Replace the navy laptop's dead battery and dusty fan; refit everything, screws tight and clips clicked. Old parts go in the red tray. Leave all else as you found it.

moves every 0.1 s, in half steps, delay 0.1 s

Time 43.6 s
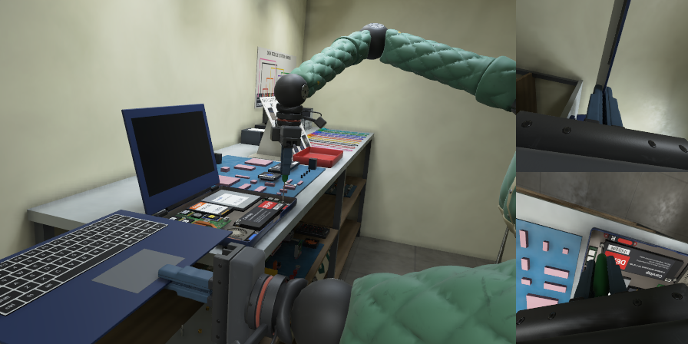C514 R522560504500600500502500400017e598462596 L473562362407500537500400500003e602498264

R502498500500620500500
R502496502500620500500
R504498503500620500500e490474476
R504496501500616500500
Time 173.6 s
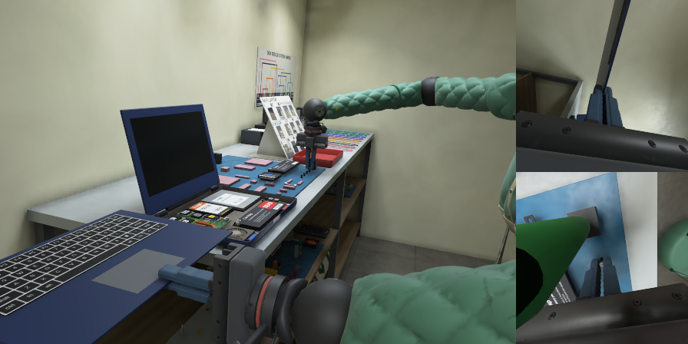C514 R554579610500600501593500463006e674501640 L473562362407500537500400500003e602499264

hold
R502498502500500500510
R502498502500500500509
hold
hold
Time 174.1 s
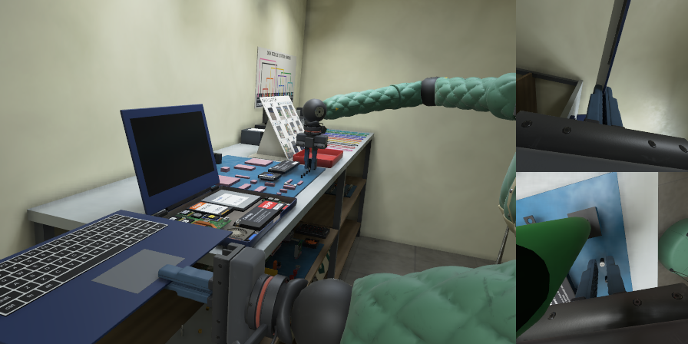C514 R553579610500600501593500463015e674501640 L473562362407500537500400500003e602499264

hold
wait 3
R502478500
R501462494
R490462466e474486496 Le489506502
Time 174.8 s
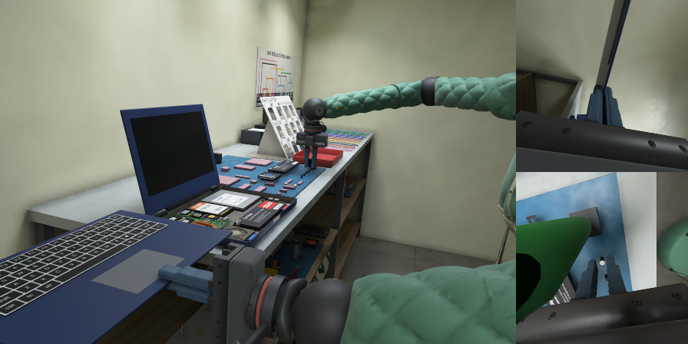C514 R553577610500600501593500463015e674500640 L473562362407500537500400500003e602499264

R475476433e450490493
R462486402e421490486
R457496387
R452498378
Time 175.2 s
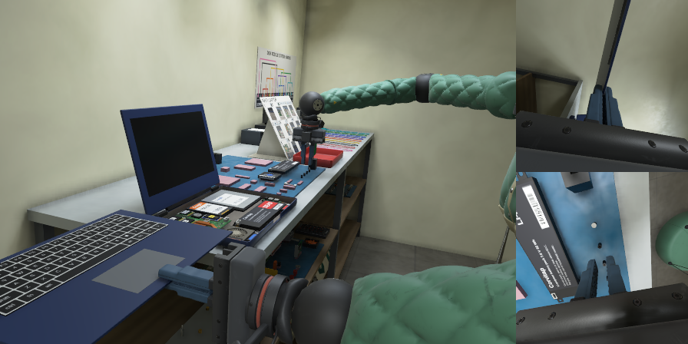C514 R547573595501600501593500463015e667498638 L473562362407500537500400500003e602498264

R454498378
R456498379e396500468
R456500381e397496464
R453498376498500502500e392500457
